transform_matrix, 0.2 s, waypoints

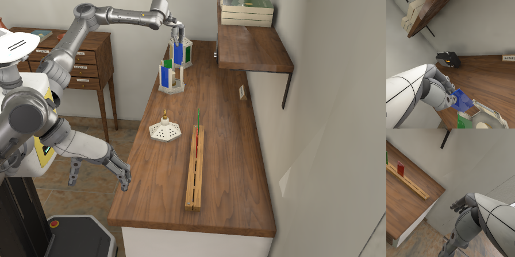R 405 -389 1178, 0 0 -100, 100 0 0, 104, tips 9 -10 133, 25 112 135, 7 113 135, -11 113 131. L 594 649 1136, 5 4 -100, -62 -78 -6, 0, tips 17 -43 134, 25 -58 135, 6 -57 135, -11 -47 61. Base. Camera 583 -923 1703, 6 82 -58, 100 -4 4
right matrix: -0.001 1.000 -0.002 0.405 1.000 0.001 0.001 -0.389 0.002 -0.002 -1.000 1.178; gripper: 0.104; thumb: 0.009 -0.010 0.133; index: 0.025 0.112 0.135; middle: 0.007 0.113 0.135; ring: -0.011 0.113 0.131
left matrix: 0.783 -0.620 0.048 0.594 -0.622 -0.782 0.044 0.649 0.010 -0.064 -0.998 1.136; gripper: 0.000; thumb: 0.017 -0.043 0.134; index: 0.025 -0.058 0.135; middle: 0.006 -0.057 0.135; ring: -0.011 -0.047 0.061
base: 0.000 0.000 0.000

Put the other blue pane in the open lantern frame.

right matrix: -0.001 1.000 -0.002 0.405 1.000 0.001 0.001 -0.389 0.001 -0.002 -1.000 1.178
left matrix: 0.781 -0.623 0.038 0.594 -0.624 -0.780 0.052 0.650 -0.003 -0.065 -0.998 1.102; thumb: 0.014 -0.058 0.129; index: 0.024 -0.049 0.132; middle: 0.006 -0.051 0.131
